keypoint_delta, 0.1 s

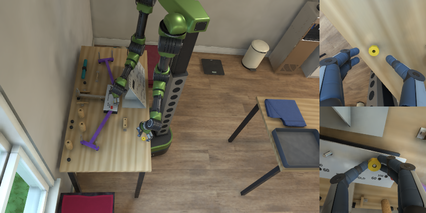R -114 1582 1142, 0 100 -2, 31 -2 -95, 20, tips 0 -18 144, 12 18 146, -12 21 147. L 122 1591 859, 5 100 -3, -81 5 59, 58, tips 0 38 145, 12 -37 147, -12 -37 147. Base. Camera 2446, 12 81 58, 99 -15 0

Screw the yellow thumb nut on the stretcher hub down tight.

R501499500516501486481501515t500528484i500475489m500472488 L500500500496500503503500497t500501500i500500500m500500500 B500500500
